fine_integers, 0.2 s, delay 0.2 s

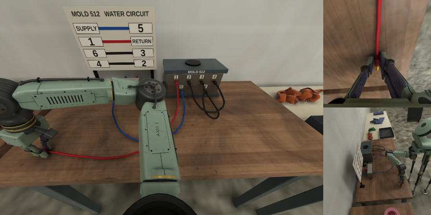R 483 424 22, 3 24 -97, -99 13 1, 17. Base. Head -2 40. Camera 241 -3 416, 76 -3 -64, -4 -100 0
48306,42430,2245,-19425,22246,2431,1662,0,0,0,-358,6998

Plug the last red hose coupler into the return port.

48898,41904,3944,-19096,22429,2296,0,-7,-1,1,-363,6995
